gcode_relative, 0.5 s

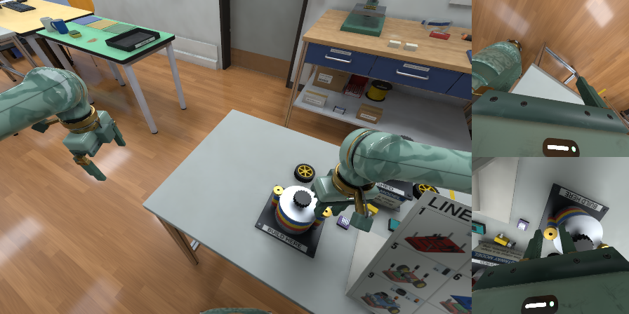R 355 -220 113, -1 0 -100, -7 100 0, 32. L 490 341 149, 1 0 -100, 100 -6 1, 110. Base. Head 0 50. Camera 144 0 568, 64 0 -77, 0 -100 0

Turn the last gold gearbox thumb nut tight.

T1 G91 G1 X-0.1 Y0.0 Z-0.1 A0.3 B-0.1 C38.9 S32.5
